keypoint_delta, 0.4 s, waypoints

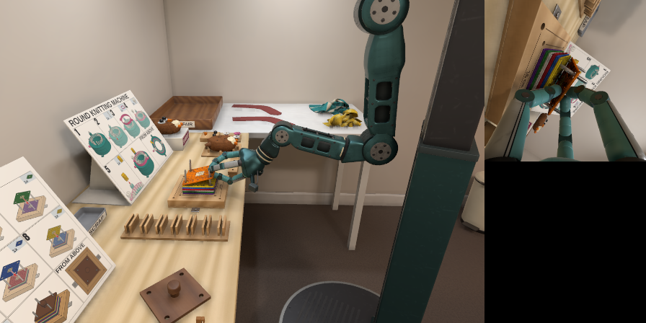R -93 415 853, -97 23 6, -23 -97 0, 7, tips 0 -16 152, 8 5 151, -8 5 150. Base. Camera 503, 0 41 91, 100 1 0

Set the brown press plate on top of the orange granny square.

R520501498498496500501504500t500500500i499500500m500500500 B500500500
